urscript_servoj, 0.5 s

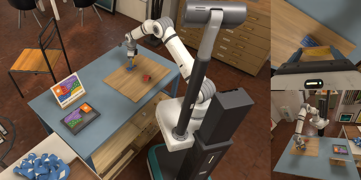R joints -23 53 79 0 48 132, 652 252 82, 0 0 -100, 94 -33 0, 97. Torso joints 545. Base. Camera -584 514 1138, 65 -15 -74, -23 -97 0
servoj([-0.4013, 0.9261, 1.3794, 0.0010, 0.8311, 2.3083])
rq_move(29)
set_torso([0.545])
set_base([0.000, 0.000, 0.0000])

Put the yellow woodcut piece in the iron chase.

servoj([-0.6108, 0.8241, 1.5647, 0.0076, 0.7526, 1.9766])
rq_move(52)
set_base([0.000, 0.000, -0.0002])
